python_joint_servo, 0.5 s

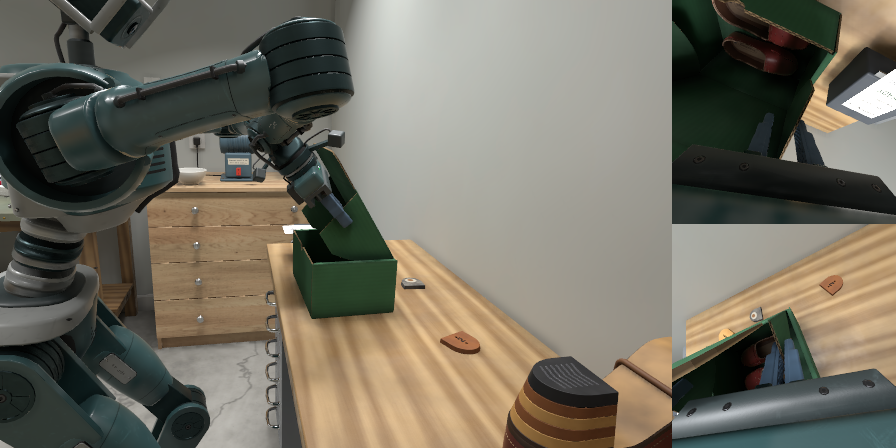R joints 110 35 -108 130 -123 81 117, 453 -108 190, 66 -3 -75, -23 -96 -16, 5. L joints 91 41 -89 126 54 -79 90, 473 88 189, 62 -15 -77, 2 99 -17, 30. Torso joints 363. Base. Camera 176 -849 387, 32 91 -25, 95 -32 3
right.servo_j([1.922, 0.615, -1.893, 2.264, -2.148, 1.406, 2.040])
right.gripper.move(0.005)
left.servo_j([1.590, 0.710, -1.551, 2.192, 0.938, -1.382, 1.577])
left.gripper.move(0.030)
torso.move(0.363)
base.move(0.000, 0.000, 0.000)

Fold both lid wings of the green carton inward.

right.servo_j([1.920, 0.613, -1.892, 2.260, -2.144, 1.402, 2.036])
right.gripper.move(0.007)
left.servo_j([1.626, 0.739, -1.508, 2.246, 1.007, -1.423, 1.581])
left.gripper.move(0.031)
